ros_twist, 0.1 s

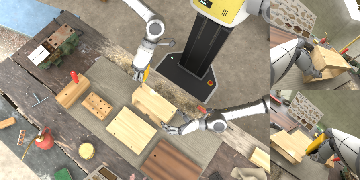R 573 -79 1096, 2 1 -100, 99 10 2, 35, tips 14 24 133, 27 75 135, 7 76 135, -11 46 60. L 604 124 911, -4 -94 -33, -100 4 0, 83, tips 10 1 134, 26 -98 136, 7 -99 135, -11 -99 131. Base. Camera 999 182 2055, -33 -23 -92, -61 79 2

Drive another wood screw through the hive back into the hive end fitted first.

right_twist: {linear: {x: 0.003, y: -0.003, z: -0.005}, angular: {x: 0.00, y: 0.00, z: 0.00}}
right_gripper: {position: 0.020}
right_thumb: {thumb_x: 0.000, thumb_y: 0.000, thumb_z: 0.000}
right_index: {index_x: 0.000, index_y: 0.000, index_z: 0.000}
right_middle: {middle_x: 0.000, middle_y: 0.000, middle_z: 0.000}
right_ring: {ring_x: 0.000, ring_y: 0.000, ring_z: 0.000}
left_twist: {linear: {x: 0.000, y: 0.000, z: 0.000}, angular: {x: 0.00, y: 0.00, z: 0.00}}
left_gripper: {position: 0.069}
left_thumb: {thumb_x: 0.000, thumb_y: 0.000, thumb_z: 0.000}
left_index: {index_x: 0.000, index_y: 0.000, index_z: 0.000}
left_middle: {middle_x: 0.000, middle_y: 0.000, middle_z: 0.000}
left_ring: {ring_x: 0.000, ring_y: 0.000, ring_z: 0.000}
cmd_vel: {linear: {x: 0.000, y: 0.000}, angular: {z: 0.00}}
